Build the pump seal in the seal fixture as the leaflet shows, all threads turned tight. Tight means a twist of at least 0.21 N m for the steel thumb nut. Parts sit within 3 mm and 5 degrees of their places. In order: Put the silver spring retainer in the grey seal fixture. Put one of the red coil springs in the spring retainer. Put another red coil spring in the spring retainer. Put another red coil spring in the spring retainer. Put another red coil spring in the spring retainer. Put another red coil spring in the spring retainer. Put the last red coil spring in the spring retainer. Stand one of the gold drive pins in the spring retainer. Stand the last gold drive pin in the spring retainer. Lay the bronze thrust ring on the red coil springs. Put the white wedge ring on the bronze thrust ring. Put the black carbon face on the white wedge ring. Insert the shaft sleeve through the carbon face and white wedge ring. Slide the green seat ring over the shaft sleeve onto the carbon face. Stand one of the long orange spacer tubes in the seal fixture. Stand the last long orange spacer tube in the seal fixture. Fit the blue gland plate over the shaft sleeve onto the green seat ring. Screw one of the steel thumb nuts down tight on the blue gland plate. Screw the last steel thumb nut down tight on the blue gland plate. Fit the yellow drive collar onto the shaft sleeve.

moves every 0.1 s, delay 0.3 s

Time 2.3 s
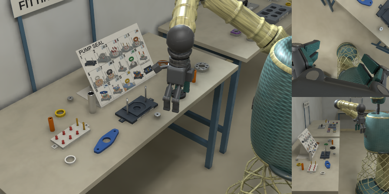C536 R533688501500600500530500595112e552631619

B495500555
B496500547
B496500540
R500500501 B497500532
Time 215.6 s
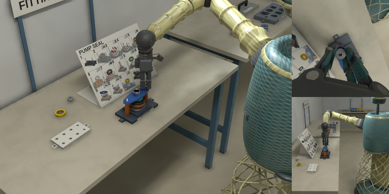C536 R503747624500600500485500401027e582672713

R500502499501551499500
R500502499501551499500
R500502499501551500500e498500499
R500502499500548500500
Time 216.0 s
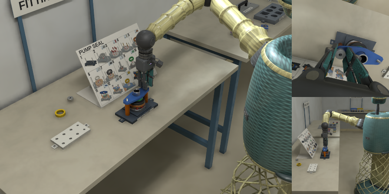C536 R503747624500600500427500432027e582671713

R500502499500530500500
hold
R500502499500502499500
hold
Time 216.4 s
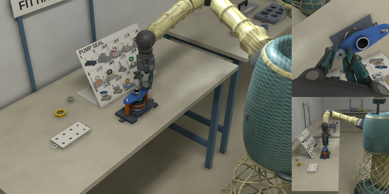C536 R503747624501600500400501499027e581670713

hold
R500500499500500500500
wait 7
R500500499500499500510
R500501499500496500500
R500501499500490500500
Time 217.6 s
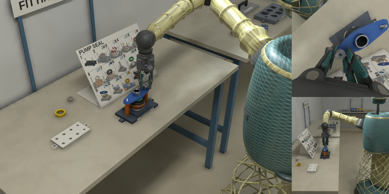C536 R503747624501600500400501500027e581670713

R500501500500474499500
R500500500500458500500
R500500499500452500500
R501500499500450500500e500505501
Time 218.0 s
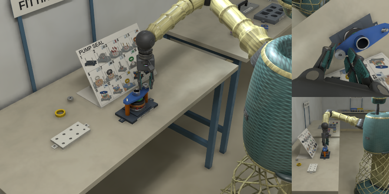C536 R503748624501600500402501479037e581670712

R500500499499450500500
R500500500499451500500
R500499500500450500500
R500499499500449500500e499505501
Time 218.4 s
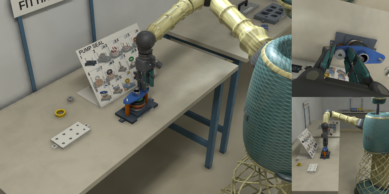C536 R503748624501600500436501423037e581671713

R500499499500450500500
R500500500500451500500
R500500499500450500500
R500500499499450500500
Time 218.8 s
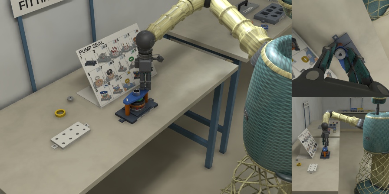C536 R503748624501600500506500400037e581673713

R500500499499450500500
R500500500500450500500e500505501
R500499499500450500500
R500499499500450500500
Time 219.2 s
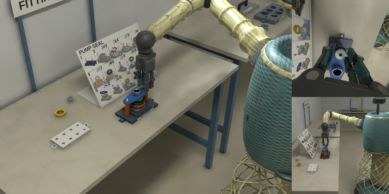C536 R503748624501600500580499440037e581673713

R501500500500450500500
R501500500500450500500
R500500499499450500500e500505501
R500500499499450500500
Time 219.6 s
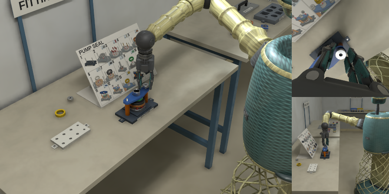C536 R503748624501600500600499503037e581675714

R500500500500450500500
R501499500500450500500
R500499499500450500500
R500500499500450500500e499503500
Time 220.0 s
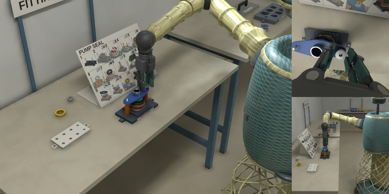C536 R503748624501600499562500578037e581676714

R500500499500451500500
R500500500500454500500
R500499499500471500500
R500499499500490500500
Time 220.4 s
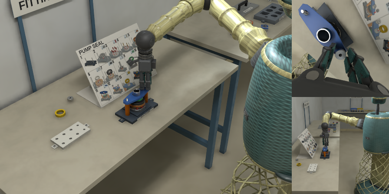C536 R503748624501600500491500600037e581677714

hold
hold
R501500499500505500488
R501500499500511500500
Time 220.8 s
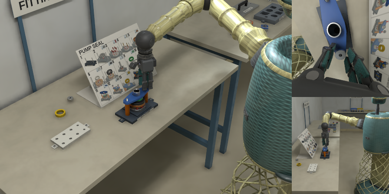C536 R503748624501600500465500594037e581677714

R500500500500527500500e501502501
R500500499500542500496
R500500499501549500500
R500500499501550500500
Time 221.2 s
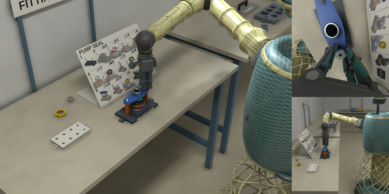C536 R503748624501600500487501599028e581677714

R500500499500550500500e500501500
R500500499500550500500
R500500499501550500500
R500500499501551500500
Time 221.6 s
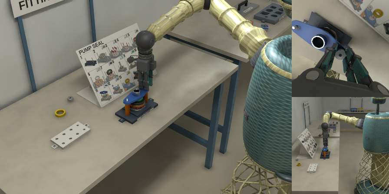C536 R503748624501600500558500581028e581676714

R500500499500551500500
R500500499500550500500e500501500
R500500499501550500500
R500500499500551500500
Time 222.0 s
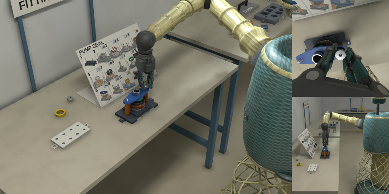C536 R503748624501600500599499517028e581675714

R500500499500551500500
R500500499500550500500
R500500499500551500500
R500500499501550500500e498501499
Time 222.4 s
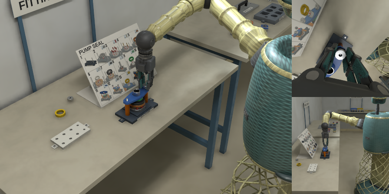C536 R503748624501600500588499452028e581674714

R500500499501550500500
R500500499500548500500
R500500499500537500500
R500500499501524500500
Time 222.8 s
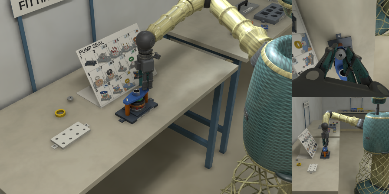C536 R503748624501600500520500402027e581673713

R500500499500518500500
R500500499500517500500
R500500499500516500500
R500500499500519500500
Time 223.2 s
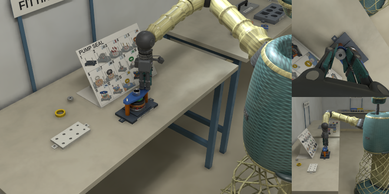C536 R503748624501600500477500403027e581672713

R500500499501531500500
R500500499501543500500e499501500
R500500499500549500500
R500500499500551500500
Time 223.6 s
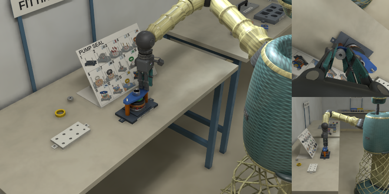C536 R503748624501600500445500417027e581671713

R500500499501551500500
R500500499501547500500
R500500499500529500500
R500499499500510500500
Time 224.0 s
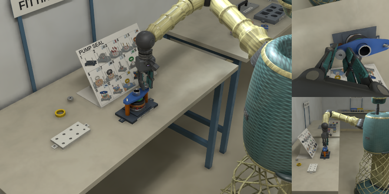C536 R503748624501600500402501478027e581670713

hold
hold
R500499499500496500510
R500499499500489500500
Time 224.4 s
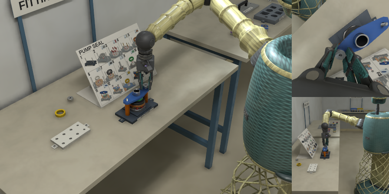C536 R503748624501600500400501504027e581670712

R500499499500473500500
R500500500500458500500e500506501
R500500500499452500500
R500500500499450500500
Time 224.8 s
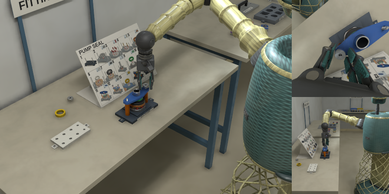C536 R503748624501600500401501483038e581670712

R500500499500450500500
R501500499500449500500
R501500499500450500500e500505501
R500500500500450500500
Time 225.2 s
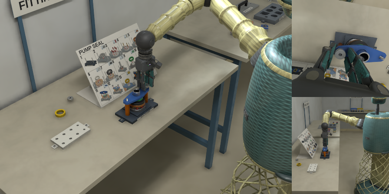C536 R503748624501600500432500426038e581671713

R500500500500450500500
R500499499500450500500
R500499499499450500500
R500500499499450500500e500505501
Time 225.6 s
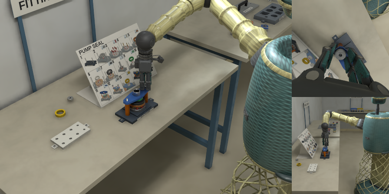C536 R503748624501600500503500400038e581673713

R500500500500450500500
R500500500500450500500
R500499499500450500500
R500499499500450500500e500504501
